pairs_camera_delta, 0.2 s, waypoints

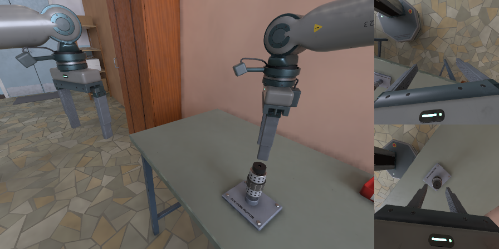R 197 60 449, 0 89 45, 35 -42 84, 60. L -279 11 498, 0 89 45, -90 -20 40, 128. Camera 1329, 0 -89 -45

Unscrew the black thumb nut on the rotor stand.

R: position x=+4 y=+17 z=+6 rotation rx=+0.4 ry=+30.8 rz=+15.6 | L: position x=+0 y=+0 z=+0 rotation rx=+0.0 ry=+0.0 rz=+0.0
